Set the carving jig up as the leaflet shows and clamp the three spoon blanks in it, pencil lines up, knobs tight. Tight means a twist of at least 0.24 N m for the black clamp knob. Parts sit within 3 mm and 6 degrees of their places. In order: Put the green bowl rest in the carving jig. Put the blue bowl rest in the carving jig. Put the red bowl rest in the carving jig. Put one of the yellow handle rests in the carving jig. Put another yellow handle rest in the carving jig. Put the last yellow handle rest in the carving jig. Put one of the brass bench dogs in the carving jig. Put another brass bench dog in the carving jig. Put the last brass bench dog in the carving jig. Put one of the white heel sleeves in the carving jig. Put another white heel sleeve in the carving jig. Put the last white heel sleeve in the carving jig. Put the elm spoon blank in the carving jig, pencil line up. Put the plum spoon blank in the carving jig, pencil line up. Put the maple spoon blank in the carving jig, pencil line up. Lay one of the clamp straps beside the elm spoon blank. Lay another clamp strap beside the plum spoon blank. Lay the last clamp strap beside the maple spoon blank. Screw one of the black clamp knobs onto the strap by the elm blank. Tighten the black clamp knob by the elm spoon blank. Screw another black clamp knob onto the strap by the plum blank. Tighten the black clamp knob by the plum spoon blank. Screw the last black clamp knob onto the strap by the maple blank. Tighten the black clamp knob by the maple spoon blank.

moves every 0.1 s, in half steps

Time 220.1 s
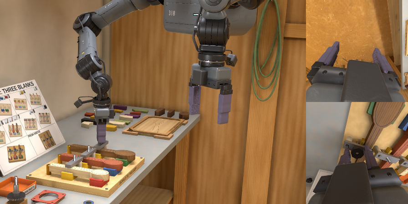C512 R456623651500600500531500405040e433520714 L538564518500600500441500581094e601457508

R500500500500390500500e486484487
R500500500500390500500
R500500498500390500500
R502500500500390500500
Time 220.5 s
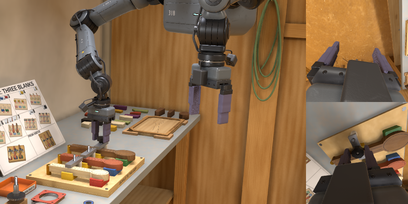C512 R456623651500600500591500459040e430517711 L538564518500600500441500581094e601457508

R500500500500390500500
R500500500500390500500
R500500500500392500500e487484485
R500500500500392500500
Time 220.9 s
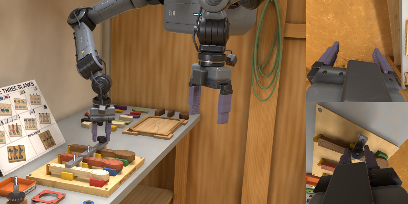C512 R456623651499600500592501540040e428514709 L538564518500600500441500581094e601457508

R500498500500390500500
R500498500500396500500
R500500500500436500500
hold
